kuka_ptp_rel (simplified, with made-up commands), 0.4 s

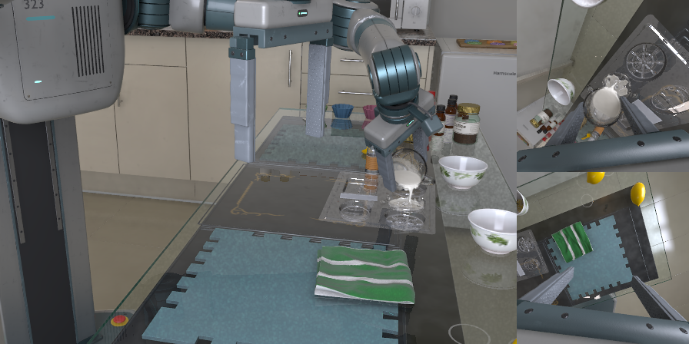R joints 101 16 -87 81 -81 98 -114, 656 -33 984, 0 0 -100, 0 -100 0, 128. L joints 83 41 -92 92 68 -115 36, 617 398 818, -13 56 -82, -27 -82 -51, 77. Torso joints 601. Camera 1082 -575 1189, -61 71 -34, 76 65 1

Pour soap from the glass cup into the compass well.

R: PTP_REL {A1 -0.36, A2 0.08, A3 -0.17, A4 0.29, A5 -0.28, A6 -0.34, A7 0.14}
L: PTP_REL {A1 1.81, A2 -1.37, A3 -4.24, A4 -1.64, A5 1.71, A6 1.15, A7 0.17}
L: GRIP(66.5)
SET_torso({t1 4.9})
